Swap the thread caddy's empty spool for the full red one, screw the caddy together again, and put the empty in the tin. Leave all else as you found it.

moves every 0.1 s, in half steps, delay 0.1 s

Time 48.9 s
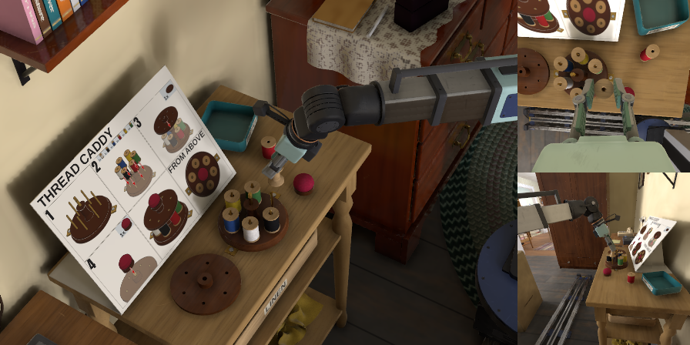C548 R488822547456587521544500590032e537775541

R551542607
R551542607
R551542607
R549540601
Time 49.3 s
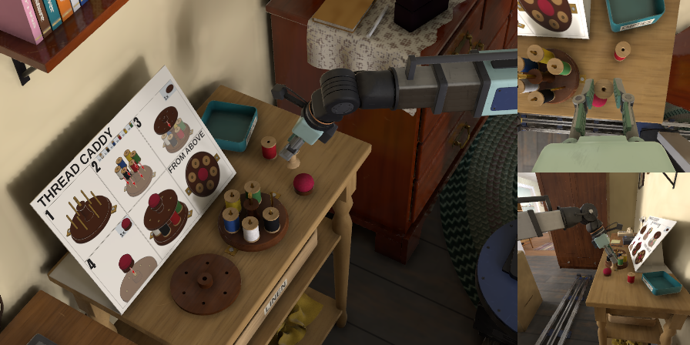C548 R498830569456587521544500590032e549783561

R541544584
R531546561
R515540533
R507532515
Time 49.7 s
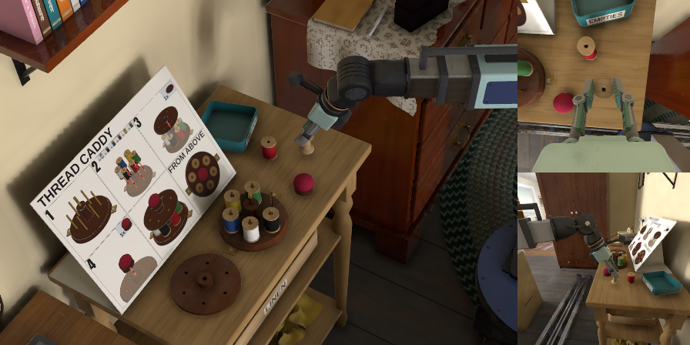C548 R505838583456587521544500590032e555790571

R502520502
R500512500500500500514
hold
R500502500
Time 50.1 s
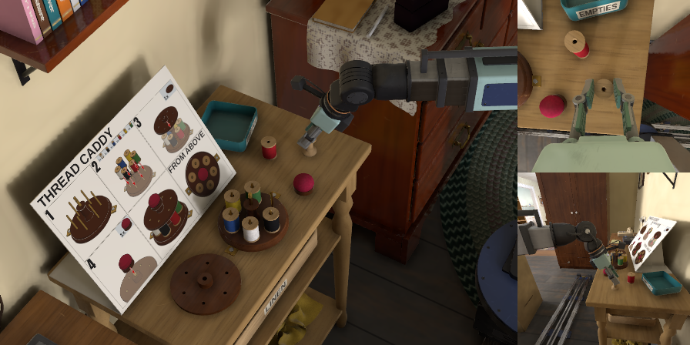C548 R505842584456587521544500590033e555792571

hold
hold
hold
R500488500
R498476500
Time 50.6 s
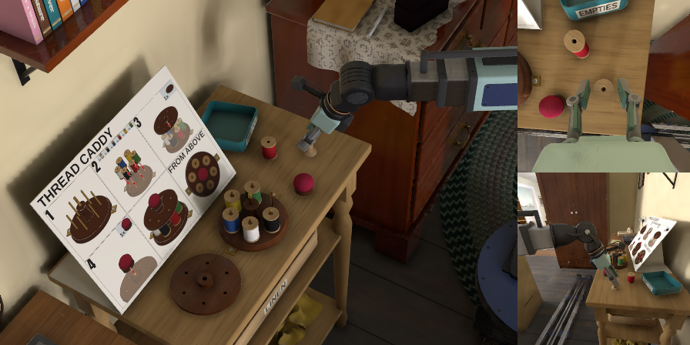C548 R505842584456587521544500590046e555792571

R494460497
R484452497500500500504
R457454492
R431466490
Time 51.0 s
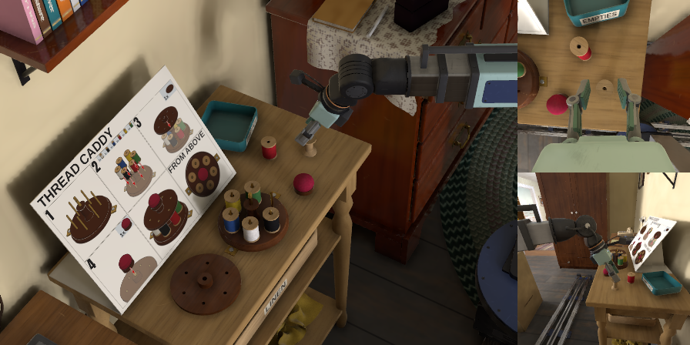C548 R504836584456587521544500590046e554787571

R419480487
R425490487
R443494491
R460498495
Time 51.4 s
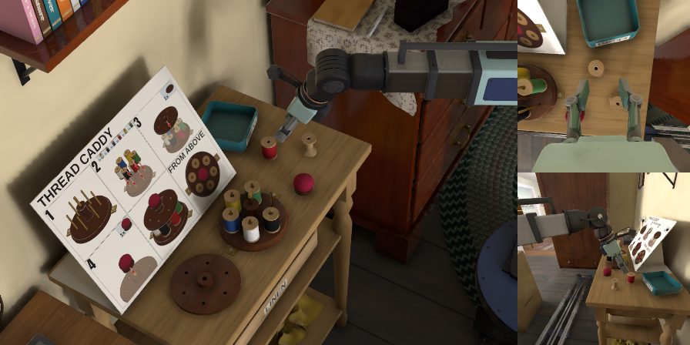C548 R490831581456587521544500590050e539783569

R480498498
hold
hold
R500500500
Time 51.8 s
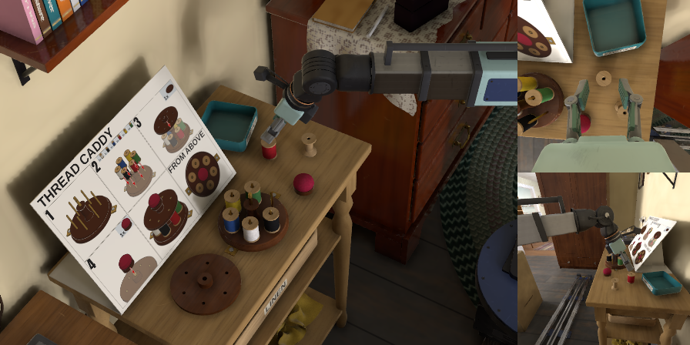C548 R487831581456587521544500590050e537783569

hold
R498502500
R492514503
R485528507
R481542510
R481548510
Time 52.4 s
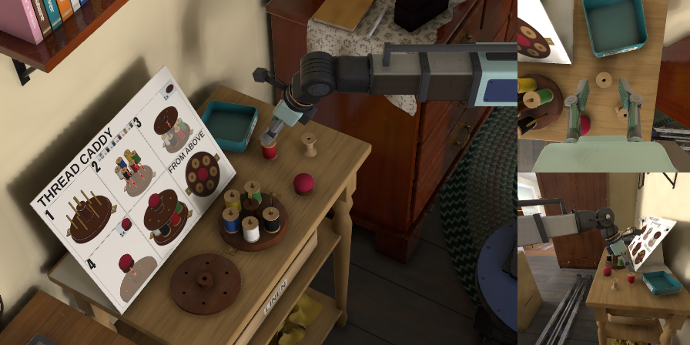C548 R485834581456587521544500590050e535786569

R487542507
R492532503
R498518500
R500512500
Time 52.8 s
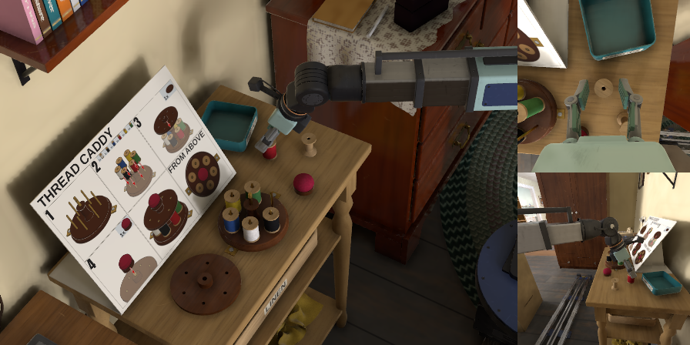C548 R483841583456587521544500590050e533791570

hold
hold
hold
R500500500500500500460
R500500500500500500460
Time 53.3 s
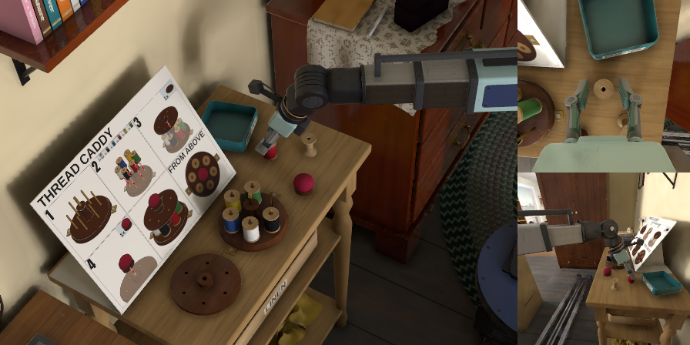C548 R483842583456587521544500590050e533792570

R500500500500500500460
hold
R500500500500500500465
hold
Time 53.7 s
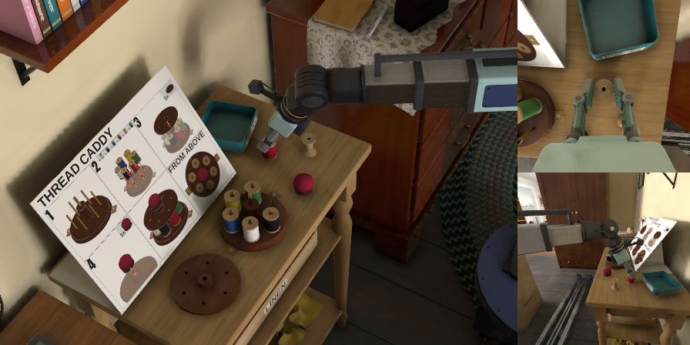C548 R483842583456587521544500590033e533792570

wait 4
R500490500
R500478498
R501460494
R502448482
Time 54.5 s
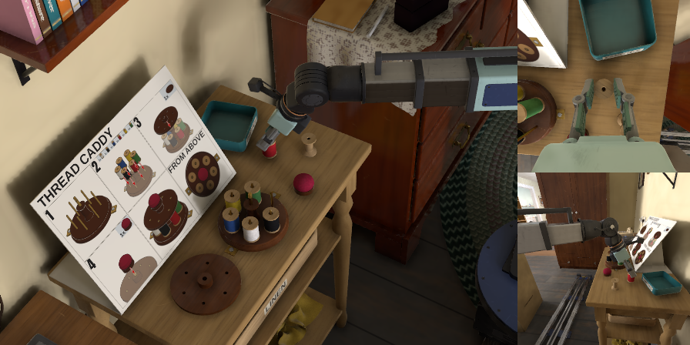C548 R483839582456587521544500590033e533789570

R502442452
R503444420
R503450396
R504456384
